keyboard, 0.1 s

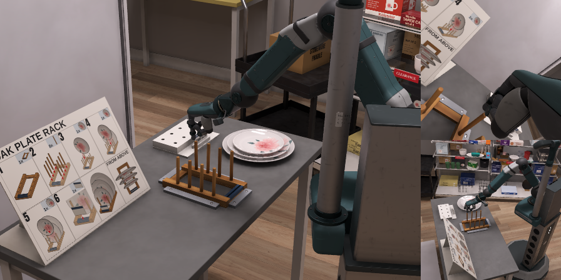R -45 798 1605, -21 97 16, -76 -26 60, 0, tips 21 45 81, 17 48 125, 6 44 74. Base. Camera 939, 0 45 89, 100 0 0

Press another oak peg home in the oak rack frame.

> d1 f5 w1
